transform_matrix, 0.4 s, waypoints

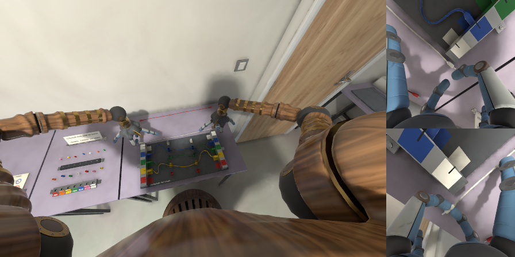R 612 -318 873, 0 0 -100, 100 1 0, 3, tips 0 -12 161, 136 0 165, 0 11 160, -135 0 166. L 612 281 921, 0 0 -100, -100 -1 0, 13, tips 0 17 162, 144 0 160, 0 -16 162, -146 0 157. Base. Camera 106 -15 1754, 52 -11 -85, -21 -98 0
right matrix: -0.012 1.000 -0.002 0.612 1.000 0.012 -0.001 -0.318 -0.001 -0.002 -1.000 0.873; gripper: 0.003; thumb: 0.000 -0.012 0.161; index: 0.136 0.000 0.165; middle: 0.000 0.011 0.160; ring: -0.135 0.000 0.166
left matrix: 0.005 -1.000 0.003 0.612 -1.000 -0.005 -0.003 0.281 0.003 -0.003 -1.000 0.921; gripper: 0.013; thumb: 0.000 0.017 0.162; index: 0.144 0.000 0.160; middle: 0.000 -0.016 0.162; ring: -0.146 0.000 0.157
base: 0.000 0.000 0.000

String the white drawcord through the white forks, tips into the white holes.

right matrix: -0.004 1.000 -0.003 0.657 1.000 0.004 -0.003 -0.321 -0.003 -0.003 -1.000 0.932; gripper: 0.000; thumb: 0.000 0.006 0.144; index: 0.123 0.000 0.173; middle: 0.000 -0.016 0.134; ring: -0.122 0.000 0.174
left matrix: 0.079 -0.996 -0.036 0.613 -0.997 -0.078 -0.010 0.267 0.007 0.037 -0.999 0.917; gripper: 0.012; thumb: 0.000 0.016 0.162; index: 0.146 0.000 0.157
